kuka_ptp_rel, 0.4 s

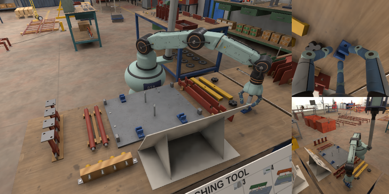R joints -32 63 39 -4 71 27, 575 369 42, 0 0 -100, 99 10 0, 47, tips 0 -31 147, 28 16 146, -27 16 147. Torso joints 279. Base. Camera 1090 -436 676, -76 28 -58, 37 93 -4

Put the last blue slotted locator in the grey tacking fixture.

PTP_REL {A1 0.05, A2 0.61, A3 0.30, A4 -0.02, A5 -0.91, A6 0.03}
GRIP(32.0)
SET_thumb({thumb_x 0.0, thumb_y 5.8, thumb_z 0.0})
SET_index({index_x -4.2, index_y -2.2, index_z 0.0})
SET_middle({middle_x 5.3, middle_y -3.1, middle_z 0.0})
